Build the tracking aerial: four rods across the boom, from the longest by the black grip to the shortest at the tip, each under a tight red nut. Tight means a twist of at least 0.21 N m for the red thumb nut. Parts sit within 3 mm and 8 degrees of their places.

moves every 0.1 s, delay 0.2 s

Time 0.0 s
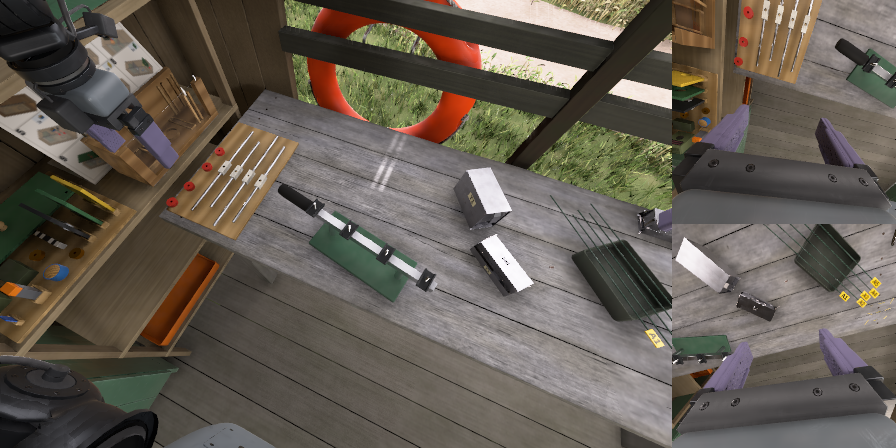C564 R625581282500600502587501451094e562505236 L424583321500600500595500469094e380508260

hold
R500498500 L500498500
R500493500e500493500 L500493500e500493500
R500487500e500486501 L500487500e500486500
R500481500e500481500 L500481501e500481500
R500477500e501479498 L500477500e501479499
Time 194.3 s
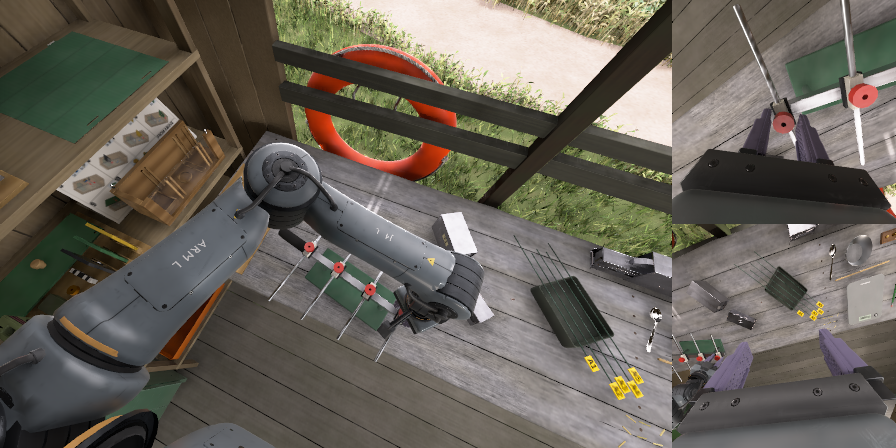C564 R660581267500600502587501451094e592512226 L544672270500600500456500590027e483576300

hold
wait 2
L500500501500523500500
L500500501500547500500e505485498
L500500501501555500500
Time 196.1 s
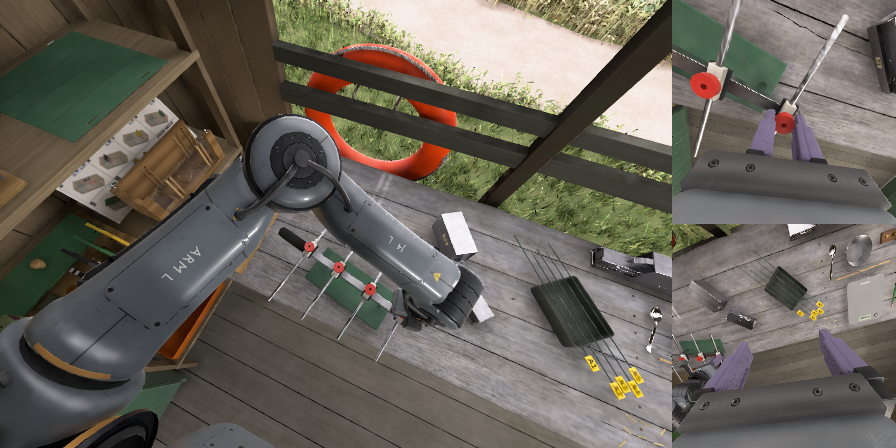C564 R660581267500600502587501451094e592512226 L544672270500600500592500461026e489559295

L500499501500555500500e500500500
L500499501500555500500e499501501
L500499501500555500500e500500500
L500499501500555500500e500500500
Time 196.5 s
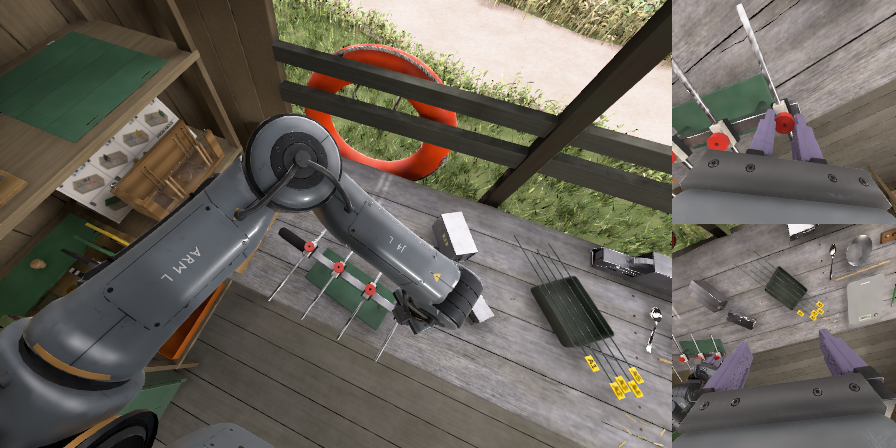C564 R660581267500600502587501451094e592512226 L544672270500600500532500405026e489559295

L500499501500555500500e500500500
L500499501500554500500e500500500
L500499501500555500500e500500500
L500499501500555500500e500500500
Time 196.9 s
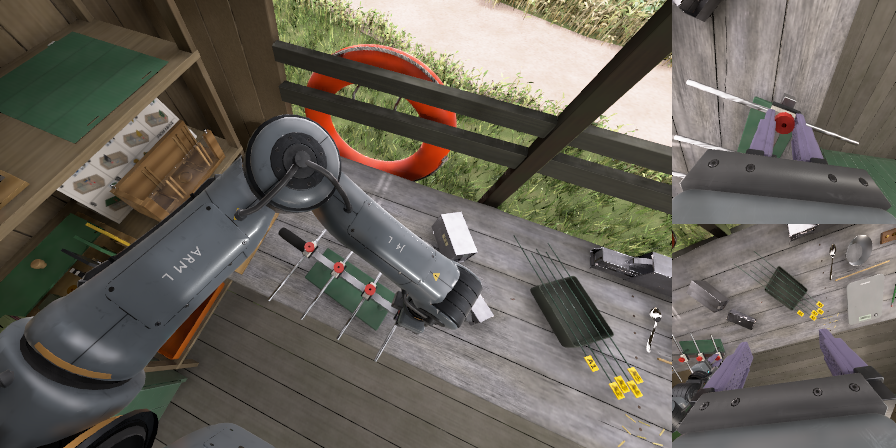C564 R660581267500600502587501451094e592512227 L544672270500600500442500419026e489560295

L500499501500555500500e501495498
L500499501500555500500
L500499501501555500500
L500499501501554500500
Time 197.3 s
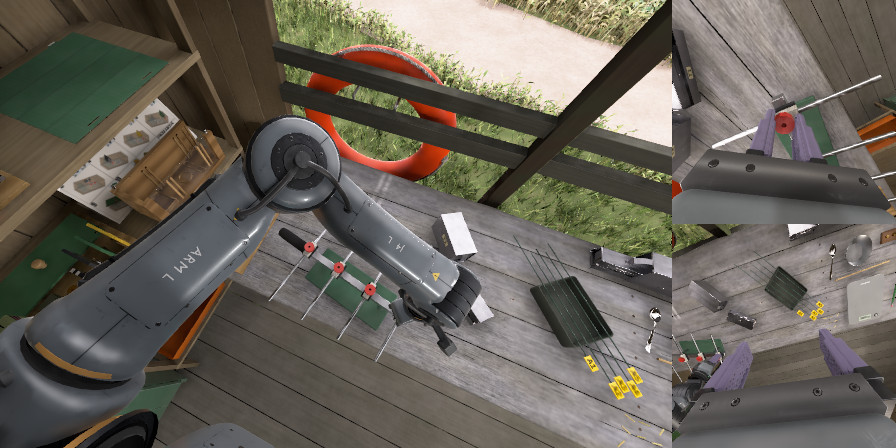C564 R660581267500600502587501451094e592512226 L544672270500600500401500488026e490557294

L500499501500551500510e512476482
L499499501500531501500e511479483
L499499501501506500500
L500499501501478500500e493512511
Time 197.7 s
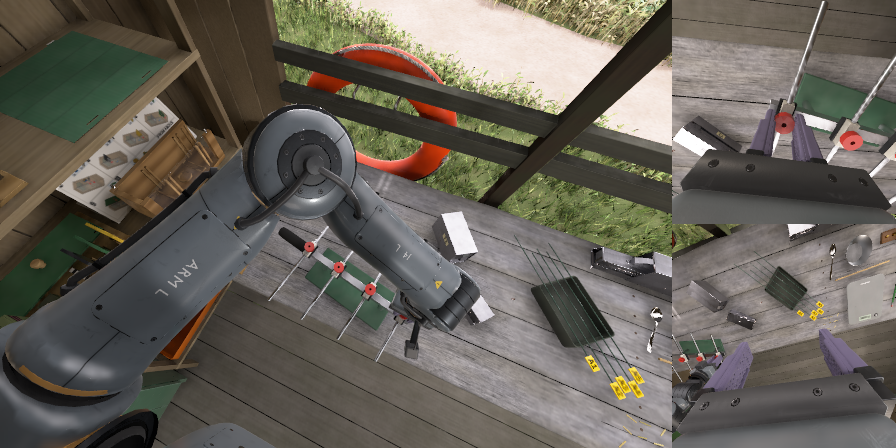C564 R660581267500600502587501451094e592512227 L544672270500600499420501561026e494548287

L500500500500456500500
L500500500500447500500
L500500499500446500500
L500501500500445500500
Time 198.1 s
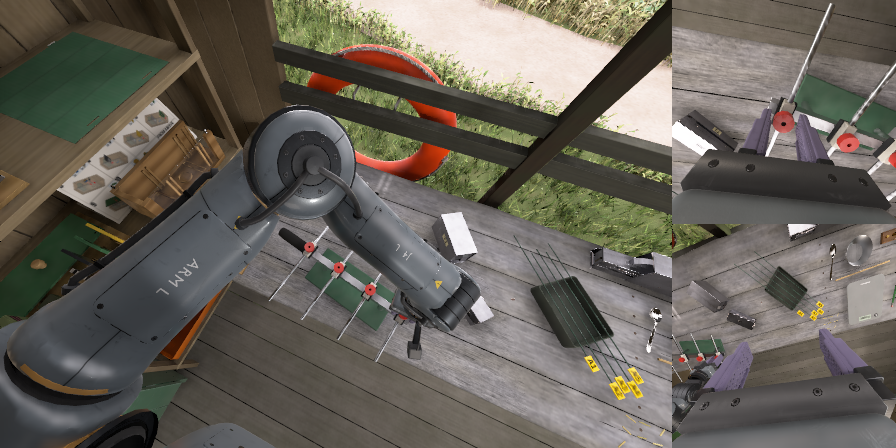C564 R660581267500600502587501451094e592512227 L544672271500600500403500523036e490555293

L500501500500445500500
L500500500500446500500
L500500499500446500500
L500500500500445500500
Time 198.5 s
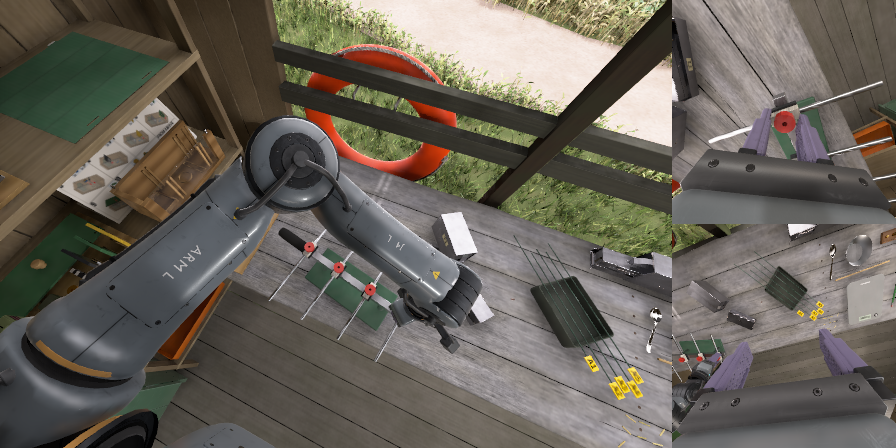C564 R660581267500600502587501451094e592512227 L544672271500600500418500443036e487563297

L500500500500445500500e495513504
L500500500500446500500
L500500499500446500500
L500500500501445500500
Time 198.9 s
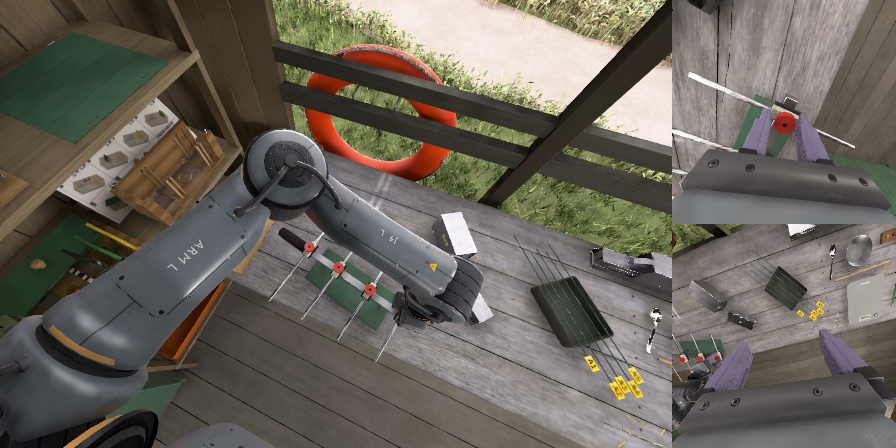C564 R660581267500600502587501451094e592512226 L544672271500600500487500401036e485570299

L500500500501445500500e497511501
L500500500500445500500e500504500
L500500500500445500500e499499500
L500500500500446500500e500501500
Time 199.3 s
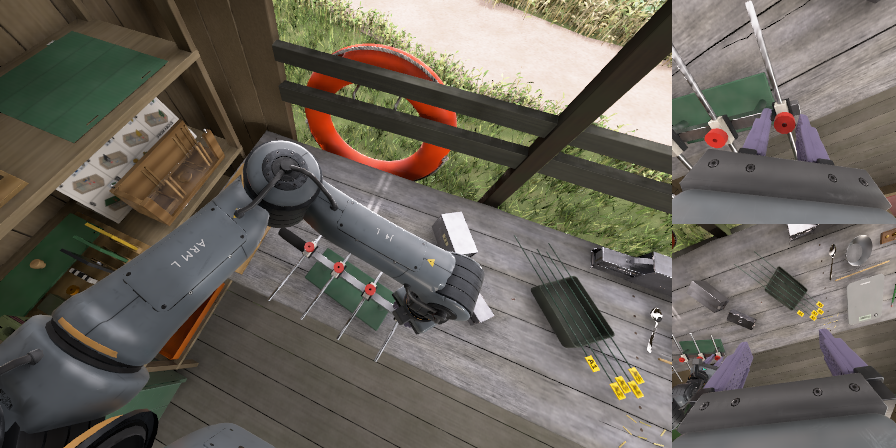C564 R660581267500600502587501451094e592512226 L544672270500600500557500418036e483575300

L500501500500446500500e500500500
L500501500500445500500e502497499
L500499500500445500500e500499500
L501500500500446500500e499500500
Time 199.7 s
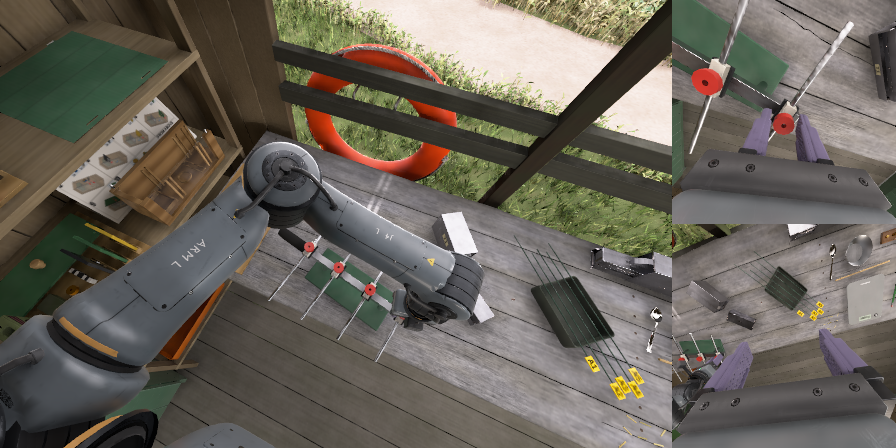C564 R660581267500600502587501451094e592512226 L544672271500600500600500497036e483574299

L500500500500446500500e500501500
L500500500500446500500e500496500
L500500500500445500500
L500500500500445500500e500501500
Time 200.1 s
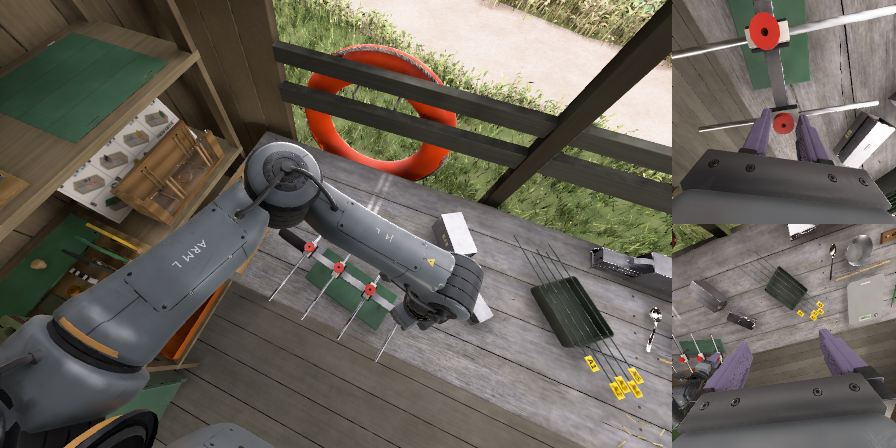C564 R660581267500600502587501451094e592512227 L544672271500600500569500572036e483574299

L500500500500445500480e500498500
L500499500500446500500e500497500
L500500499500449500500
L500500500500469500500
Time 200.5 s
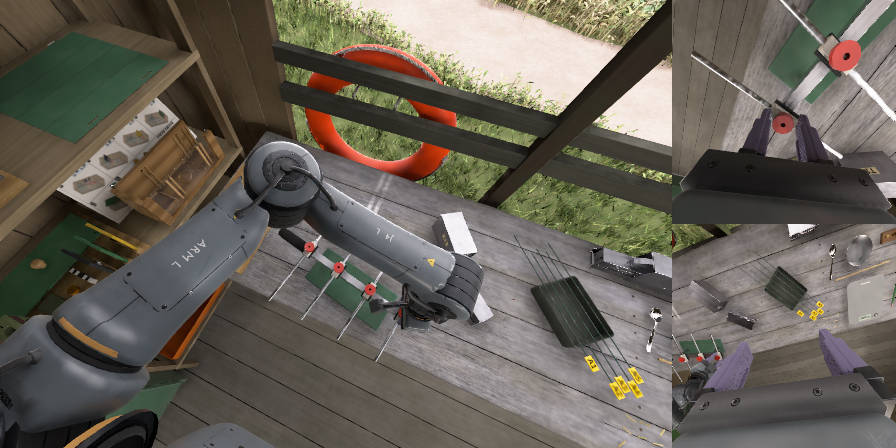C564 R660581267500600502587501451094e592512227 L544672271500600500492500600036e483575299

L500501500500489500500
hold
hold
hold
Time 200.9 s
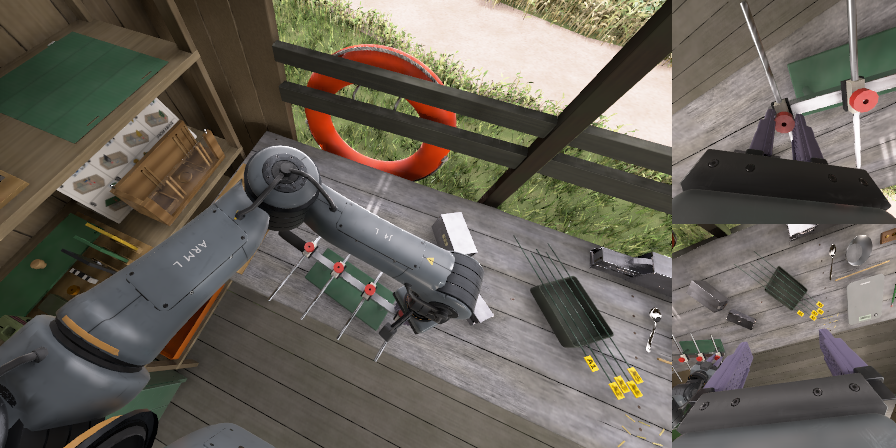C564 R660581267500600502587501451094e592512227 L544672270500600500455500589026e483577300

hold
L500500501500524500500e501490500
L500500501500547500500
L499500501500554500500e505482498
L499500501500555500500
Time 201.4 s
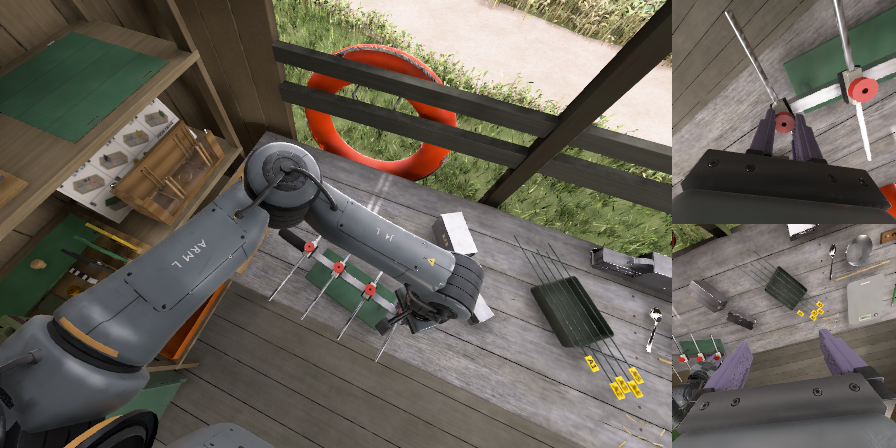C564 R660581267500600502587501451094e592512227 L544672270500600500489500599026e484573299

L499500501501555500500
L499500501501555500500e508480493
L499500501501555500500
L500500501500555500500
